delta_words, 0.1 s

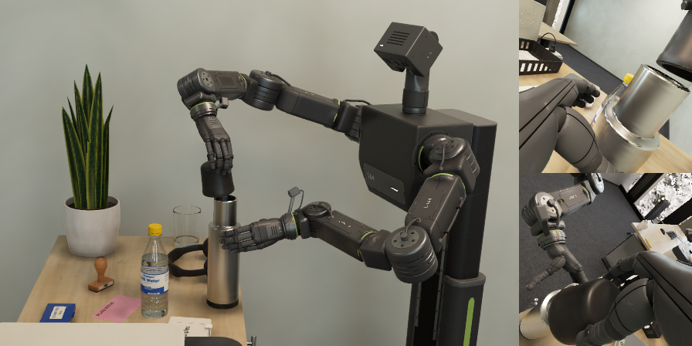R -78 501 1817, 0 100 0, 54 0 -84, 66, tips 14 0 106, 18 77 105, 3 81 105, -11 76 102, -23 76 91. L -30 657 1785, -80 34 49, 54 6 84, 81, tips 13 22 97, 17 -100 98, 3 -101 99, -11 -101 96, -23 -97 79. Camera 851, 1 27 96, 100 -4 0

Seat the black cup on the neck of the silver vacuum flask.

R right 26 down 7 near 13 ccw 6 close 15t500547491i499472497m501485499r500493500l500501500 L left 11 down 5 away 6 tipaway 0t500500499i500500500m500500500r500500500l499499499
